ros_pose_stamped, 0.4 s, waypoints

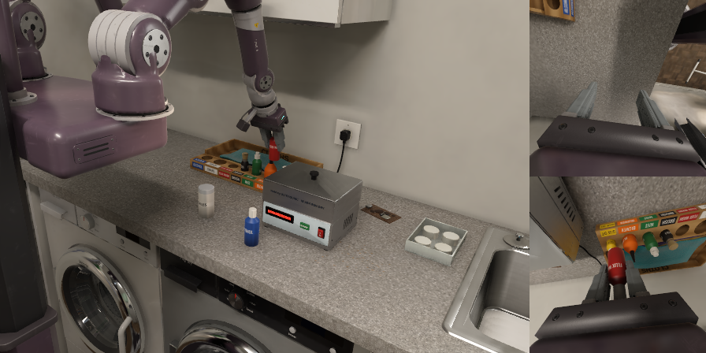R 574 -151 168, 43 0 -90, -1 100 0, 30. L 403 294 255, 0 0 -100, -100 1 0, 70. Base. Camera -423 -793 579, 76 51 -40, 57 -82 5
right_pose: {position: {x: 0.5741, y: -0.1509, z: 0.1679}, orientation: {x: -0.008, y: 0.975, z: 0.000, w: 0.223}}
right_gripper: {position: 0.0303}
left_pose: {position: {x: 0.4026, y: 0.2936, z: 0.2549}, orientation: {x: 0.705, y: -0.709, z: -0.002, w: 0.002}}
left_gripper: {position: 0.0705}
base: {forward: 0.0000, left: 0.0000, turn_left: 0.000}

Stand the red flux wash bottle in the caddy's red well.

right_pose: {position: {x: 0.5679, y: -0.0042, z: 0.1184}, orientation: {x: -0.035, y: 0.974, z: 0.011, w: 0.224}}
right_gripper: {position: 0.0277}
left_pose: {position: {x: 0.4027, y: 0.2939, z: 0.2548}, orientation: {x: 0.705, y: -0.709, z: -0.002, w: 0.001}}
base: {forward: 0.0000, left: -0.0001, turn_left: 0.000}
